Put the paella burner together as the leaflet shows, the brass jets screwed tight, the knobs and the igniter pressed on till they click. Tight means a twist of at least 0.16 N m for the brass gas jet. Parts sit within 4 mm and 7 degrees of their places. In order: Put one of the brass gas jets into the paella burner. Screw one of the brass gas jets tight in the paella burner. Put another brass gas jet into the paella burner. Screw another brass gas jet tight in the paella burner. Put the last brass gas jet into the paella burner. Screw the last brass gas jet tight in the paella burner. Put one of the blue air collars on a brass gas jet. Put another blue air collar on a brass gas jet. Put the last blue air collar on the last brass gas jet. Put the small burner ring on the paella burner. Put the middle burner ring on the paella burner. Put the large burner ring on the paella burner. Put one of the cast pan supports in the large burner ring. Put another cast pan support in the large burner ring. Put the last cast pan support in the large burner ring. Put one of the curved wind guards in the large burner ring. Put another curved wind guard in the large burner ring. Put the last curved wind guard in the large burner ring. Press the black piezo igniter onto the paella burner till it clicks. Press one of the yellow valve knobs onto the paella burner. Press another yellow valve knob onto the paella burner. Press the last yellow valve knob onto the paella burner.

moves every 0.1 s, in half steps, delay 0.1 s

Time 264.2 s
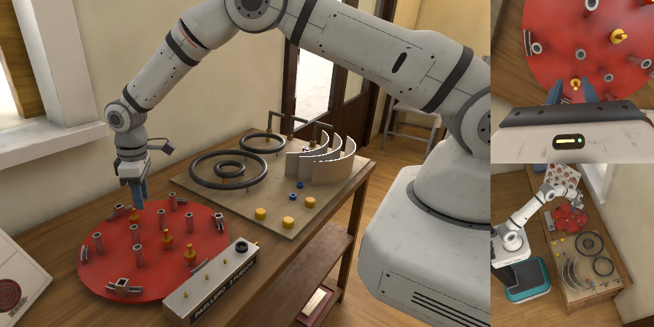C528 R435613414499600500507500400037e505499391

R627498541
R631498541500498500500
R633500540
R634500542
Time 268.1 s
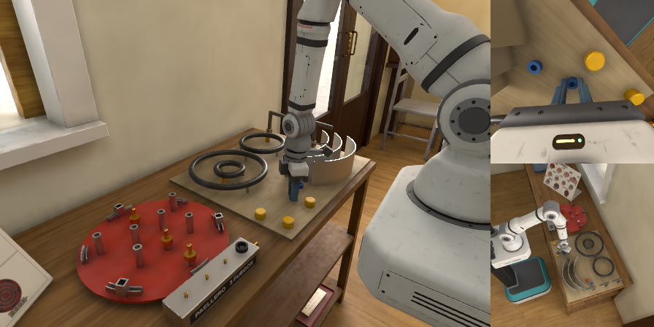C528 R535630446500600500510500400021e545481431

R482460482500492500500
R466470466500486500500
R441476442500478500500
R421476420500470500500
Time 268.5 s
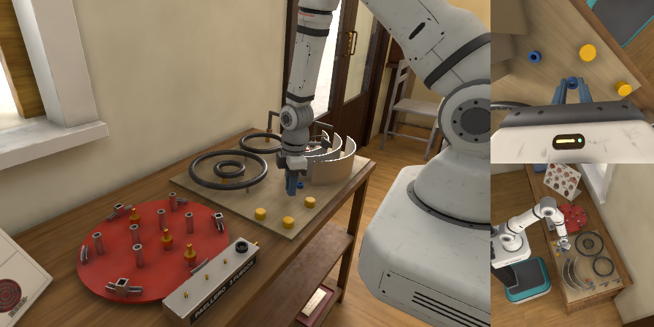C528 R531623443500600500515500401021e545475425

R408474407500464500500
R404474402498462501500
R401474401498462501500
R401474401498462501500
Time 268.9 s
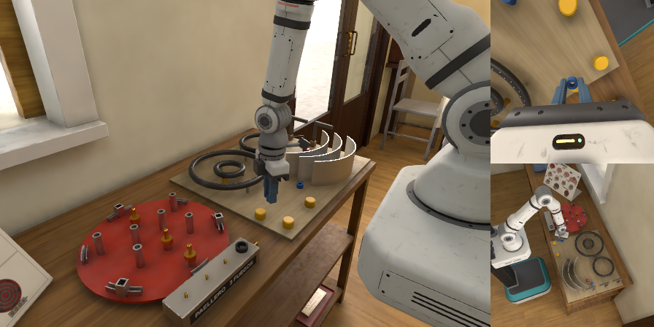C528 R513618424500600501538500408021e534470409

R401472401498462501500
R401472401498462501500
R401474401499462503500
R401474401499462503500
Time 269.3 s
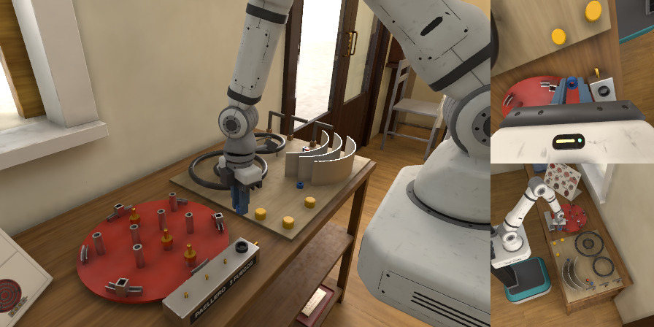C528 R493613404500600500562500421021e526468390

R406476408498464501500
R415480417498468501500
R435490436498476501500
R458502458500484500500
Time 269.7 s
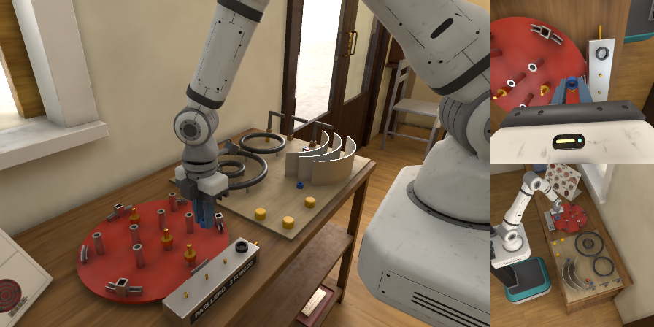C528 R474608384500600500580500439021e521469376

R479520479500490500500
R489532492
R497526499
hold
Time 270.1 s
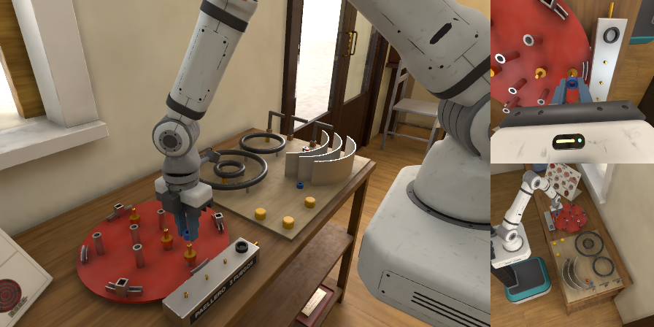C528 R468611378500600500584500446021e517473373

hold
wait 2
R500500500
R502504499
R502508499
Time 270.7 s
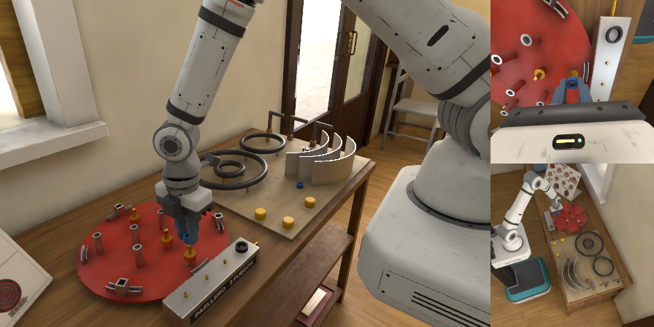C528 R468612378500600500584500446021e516474373

R502510499
R500510500
R500512500
R500512500
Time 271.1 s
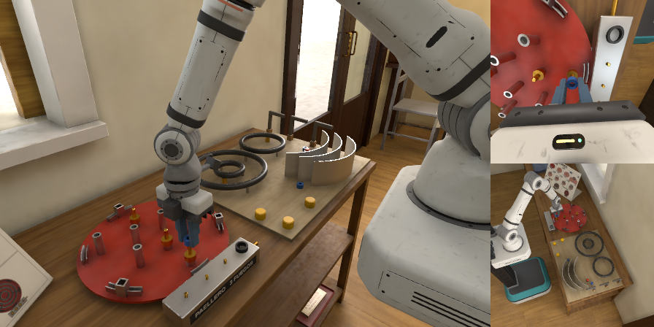C528 R468614378500600500584500446021e515476373

R500510500
R500498500
hold
hold
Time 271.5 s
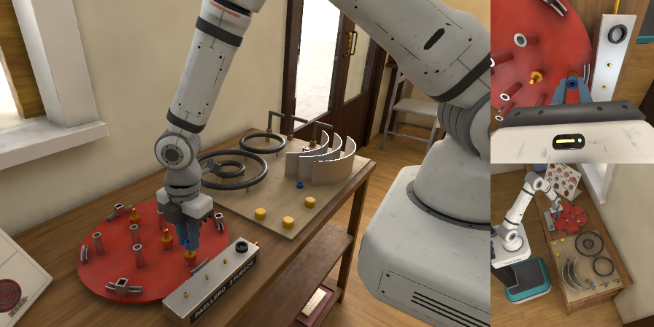C528 R468616378500600500584500446021e514477373

hold
hold
hold
R500488500
